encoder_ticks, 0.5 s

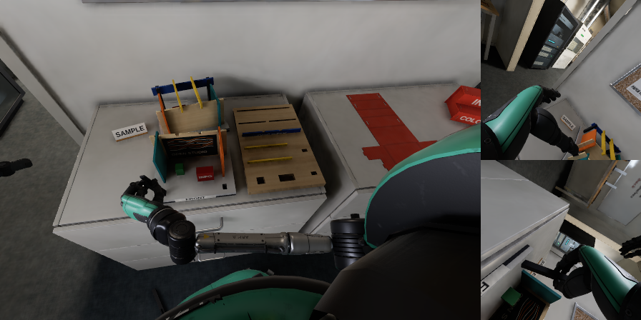R joints 14 19 -63 106 -48 -47 -18, 445 43 822, 92 -29 -25, 26 95 -15, 7, tips 15 34 124, 23 55 125, 6 56 125, -10 43 56, -22 42 51. L joints -14 17 12 143 25 -52 83, 460 220 1026, 65 -70 -31, -71 -70 10, 96, tips 15 12 123, 21 -106 124, 4 -106 125, -13 -107 122, -28 -104 102. Torso joints 274. Base. Head -26 50. Camera 108 -34 1318, 51 -29 -81, -44 -90 4
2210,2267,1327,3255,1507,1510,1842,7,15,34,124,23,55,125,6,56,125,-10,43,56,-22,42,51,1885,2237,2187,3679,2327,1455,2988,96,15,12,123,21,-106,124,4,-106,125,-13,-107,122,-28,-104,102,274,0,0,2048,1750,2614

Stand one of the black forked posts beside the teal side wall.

2192,2297,1361,3273,1518,1562,1916,0,16,50,119,22,48,122,5,47,120,-11,44,55,-22,42,51,1885,2237,2187,3678,2327,1455,2988,96,15,12,123,21,-106,124,4,-106,125,-13,-107,122,-28,-104,102,274,0,0,2048,1750,2614
